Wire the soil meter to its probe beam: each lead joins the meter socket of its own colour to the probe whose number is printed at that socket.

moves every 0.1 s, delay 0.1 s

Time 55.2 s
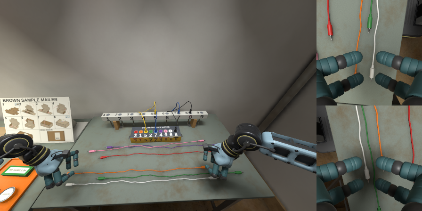C536 R557622311473596502509500600016t519484609i519516609m481516609r481484609e628555260 L411622303532595505513501401016t519516609i519484609m481484609r481517609e376559227

R511542494500490483500e489501530 L487543493498506522500
R508529496500492486500 L492530496499505518500
R505515497500495491500 L496516497500503511500
hold
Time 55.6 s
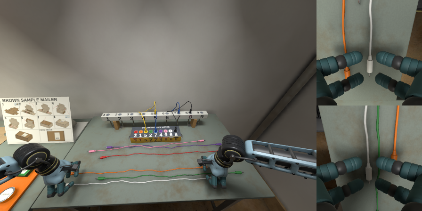C536 R561638308492600499497501600016t519484609i519516609m481516609r481484609e625555268 L405638300509600500506500400016t519516609i519484609m481484609r481517609e375559232

hold
hold
hold
hold
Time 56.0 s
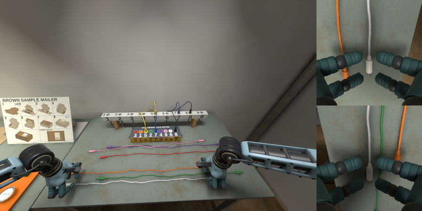C536 R562639308496600499495501600016t519484609i519516609m481516609r481484609e624555270 L404639300504600500505500400016t519516609i519484609m481484609r481517609e375559233

hold
R500500499
R501501499 L501499500
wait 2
L501500499
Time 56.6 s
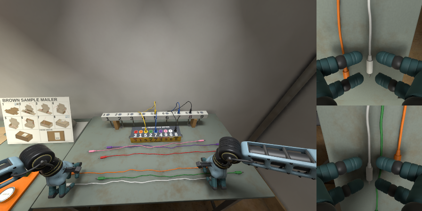C536 R562639308496600499495501600016t519484609i519516609m481516609r481484609e624555270 L405639301504600500505500400016t519516609i519484609m481484609r481517609e375558233

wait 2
R501509499501501500500 L501509498
R502518499 L501518498
R502522496 L501522498
R502520494 L501520499
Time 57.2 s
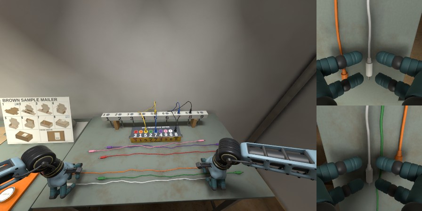C536 R563642308496600500495500600016t519484609i519516609m481516609r481484609e624556271 L405642300504600500505500400016t519516609i519484609m481484609r481517609e375558235

R501517493 L501517499
R501515494e499509500 L501515499
R501510496 L500510499
Lr500500501
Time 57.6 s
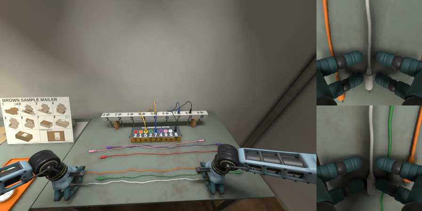C536 R563648307496600500495500600016t519484609i519516609m481516609r481484609e623558271 L405648300504600500505500400016t519516609i519484609m481485608r481516608e375559238

R500505499t500505500i500495500m500496501r500504501 L500506499t500495500i500505500m500504501r500496501
Lr500497502
Lr500497502
Rt500504501i500495501m500502502r500498502 Lt500496501i500504501m500498502r500502502
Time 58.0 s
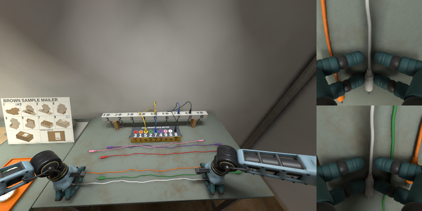C536 R563649307496600500495500600009t519487609i519513609m481513607r481488607e623559272 L405649301504600501505501400009t519512608i519487608m481487607r481513607e375559239

Rt500505501 Lt500496501i500504501
Ri500495501 Lt500496501i500504501
Rt500505500i500495500 Lt500496501i500504501
Rt500505500 Lt500496501i500504501
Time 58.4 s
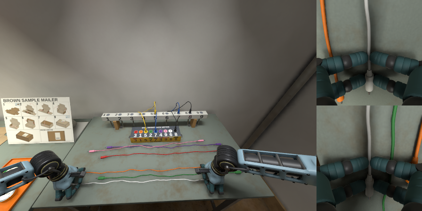C536 R563649307496600500495500600000t519492609i519509609m481513607r481488607e623559272 L405649301504600501505501400000t519508608i519491608m481488607r481513607e375559239

Rt500501500i500499500m500501502r500499502 Lt500499501i500502501
Rt500503497i500494496m500495498r500505498 Lt500498498i500505497m500504499r500497499
Rt500506495i500489492m500490495r500510495 Lt500494495i500510493m500509495r500491495
Rt500509493i500486489m500487492r500513492 Lt500492493i500513489m500513492r500487492
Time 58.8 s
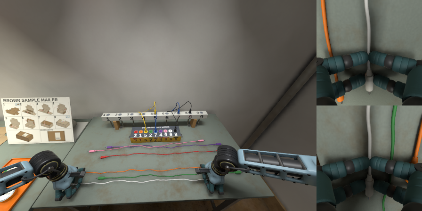C536 R563649307496600500496499600000t519494609i519508609m481512607r481488607e623559272 L405649301504600501505501400000t519506608i519492608m481488607r481513606e375559239

R500500499 L500501499i500513490m500511493r500489493
R500493499 L500494499i500512491
R500485500 L500485499r500490494
R500476500 L501476499
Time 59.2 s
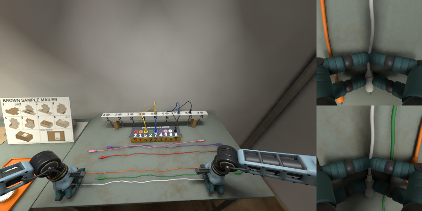C536 R563648306496600500496500600000t519495608i519507608m481511607r481489607e624559270 L405648300504600500505500400000t519506607i519493607m481489606r481511606e375559237

R499473498 L502472499
R498474498 L503473499
R498480499 L502479499
R499488500
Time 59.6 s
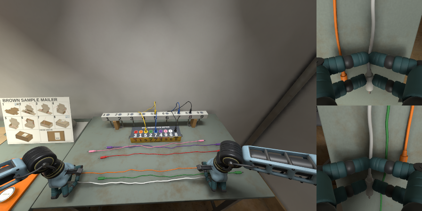C536 R562639306496600500495500600000t519495608i519506608m481511607r481489607e625557268 L406639300504600501505500400000t519506607i519493607m481489607r481511607e375558234

hold
hold
hold
R501488501500503505500 L504487502500497496500
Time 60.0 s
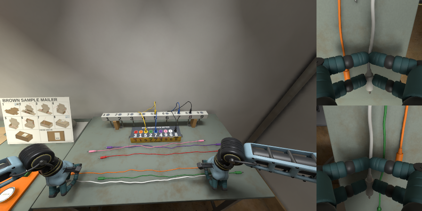C536 R562637306496600500496500600000t519495608i519506608m481511607r481489607e625557267 L406638300504600500505500400000t519506607i519493607m481489607r481511607e375558233

R502475504500506511500 L508473506500495491500
R503460507500508515500 L513456509501494488500
R504451509501509516500 L516446511502494487500
R505445511501509516500 L517440513502493487500
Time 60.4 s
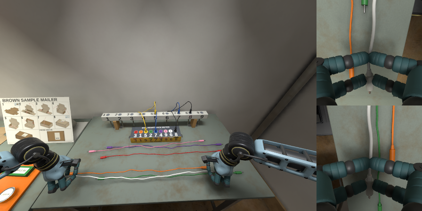C536 R562626309482598501503500600000t519495608i519506608m481511607r481489607e628556258 L409625303516599502511500401000t519506607i519493607m481489607r481511607e375558231

R506443514502509516500 L518438516502493486500
R506444519502509517500 L519439522502494486500
R506448524502509517500 L520442529502494486500
R505454532503509517500 L520448537502494486500
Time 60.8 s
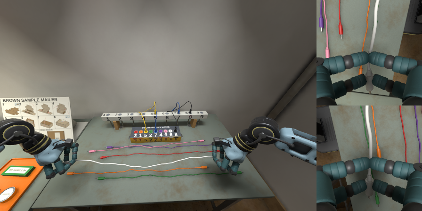C536 R564609314466594505513499599000t519495608i519506608m481511607r481489607e630555251 L415607309529596506518501402000t519506607i519493607m481489607r481511607e375557232

R506461538503509516500 L521454545503494486500
R506468544504510516500 L520461551503494486500
R506473547504510516500 L520466555504494486500
R506479549505510515500 L519472559505494486500e511484544
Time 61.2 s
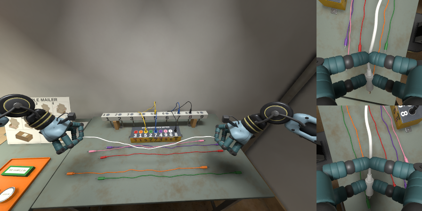C536 R565596327450586512524500597000t519495608i519506608m481511607r481489607e629554252 L422592324543590511525500403000t519506607i519493607m481489607r481511607e375553244

R505483550505510515500 L518476560505494487500
R505487551506510515500e494495521 L517480562505494487500
R506490552507511515500e493494521 L517483562505494487500
R505492552507511514500 L517486563506493487500
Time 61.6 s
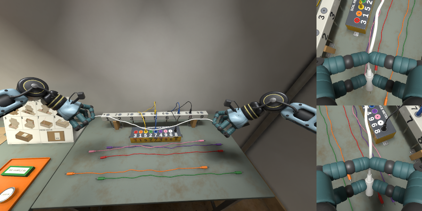C536 R566590344437574523534500594000t519495608i519506608m481511607r481489607e628553259 L428584345555581517531499405000t519506607i519493607m481489607r481511607e379548259

R504494551508511514500 L518487563506493487500
R501495549508511514500 L522488561507493487500
R498496546508512513500 L526489559507494487500
R494496543508512513500 L532489556507493487500
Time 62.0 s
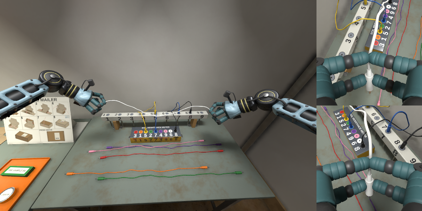C536 R567587364429559538547500588000t519495608i519506608m481511607r481489607e624552269 L436578369567569527538500408000t519506607i519493607m481489607r481511607e390547278

R490496539509512512500i500487490 L536489552507493487500
R484496533509512512500 L543489547507493488500
R479496526509513512500 L548490541507493488500e534506527
R474496518510513511500 L553490533507493488500e530504523
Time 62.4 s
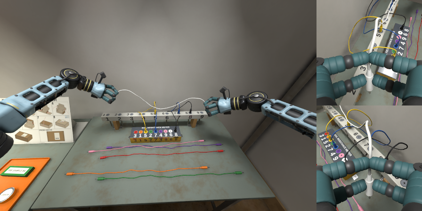C536 R563586376428547551557500582000t519495608i519506608m481511607r481489607e622553273 L447575385573558535544500410000t519506607i519493607m481489607r481511607e399549287

R470497511510513511500 L557491526508493488500
R466497503510513510500 L560492518508493488500
R463498497510514510500 L562493511508493488500
R460498492510514509500 L563493505508493488500
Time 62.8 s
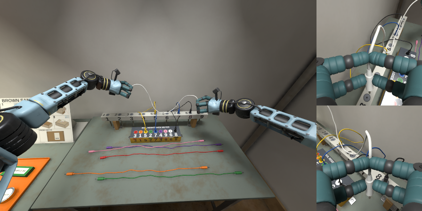C536 R553585380432531566569499572000t519495608i519506608m481511607r481489607e621556274 L467571394577545545550501413000t519506607i519493607m481489607r481511607e408550293

R458499488510514508500 L564494500508493488500
R457499485510514508500 L564496497509492488500
R458502484510514507500 L565499495508492489500
R459506483509515506500 L564503495508491490500
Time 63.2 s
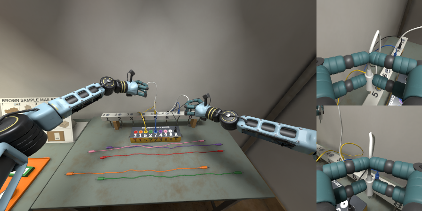C536 R539584377441517579580499560000t519495608i519506608m481511607r481489607e620555276 L488569396578530555557501418000t519506607i519493607m481489607r481511607e411553296

R459512483509516505500 L564508494508491490500
R461521483508517504500 L560517494509491490500
R464532483507517504500 L553528493509490491500
R474545485506518503500 L537542493508489492500e526537505
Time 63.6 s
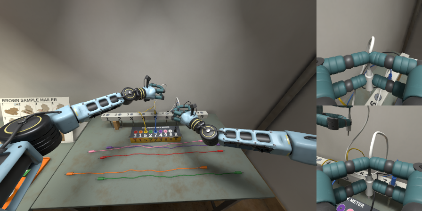C536 R525591372459504591591499542000t519495608i519506608m481511607r481489607e610559289 L511573395574514566567502425000t519506607i519493607m481489607r481511607e421558300

R484554488506518502500 L522553493507488493500e521550499
R491555495505519501500 L510557496506487495500e520556495
R495551502504519500500 L505552500506486496500e522551492
R497539510502519500500 L505539504505486497500
